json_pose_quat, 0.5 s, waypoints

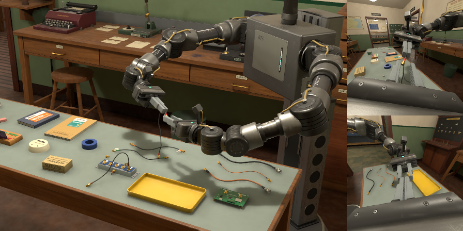R 666 113 202, -16 94 -29, 94 24 26, 1. L 660 158 181, 23 -97 0, -94 -23 -26, 24. Camera 1331 1505 849, -42 -82 -40, -89 45 2
{"right": {"position": [0.666, 0.113, 0.202], "rotation": [0.399, -0.429, -0.677, -0.445], "gripper": 0.001}, "left": {"position": [0.660, 0.158, 0.181], "rotation": [0.363, 0.493, -0.505, 0.609], "gripper": 0.024}}

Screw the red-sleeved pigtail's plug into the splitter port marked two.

{"right": {"position": [0.664, 0.116, 0.208], "rotation": [0.339, -0.467, -0.709, -0.405], "gripper": 0.000}, "left": {"position": [0.658, 0.158, 0.188], "rotation": [0.291, 0.571, -0.549, 0.537]}}
